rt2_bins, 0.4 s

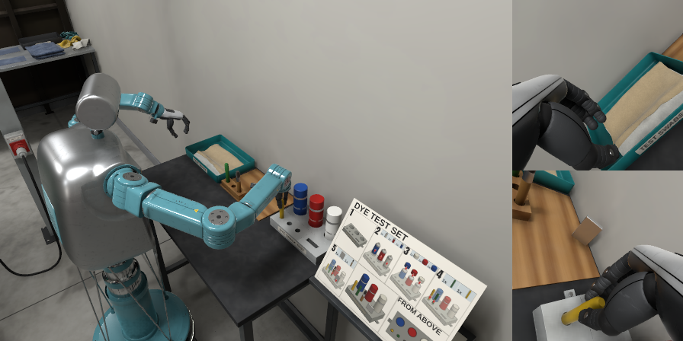R 558 -358 110, 0 -1 -100, 79 62 0, 10, tips 16 31 125, 21 56 126, 4 55 126. L 460 230 191, 14 -1 -99, -99 9 -14, 33, tips 15 -23 124, 21 -71 125, 4 -71 125. Base. Camera -149 -1219 1038, 47 67 -57, 80 -60 -4

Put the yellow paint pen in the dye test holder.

0 128 128 128 128 128 128 218 127 117 130 128 135 131 128 134 130 128 128 128 128 128 128 167 128 128 128 128 128 128 128 128 128 128 128 128
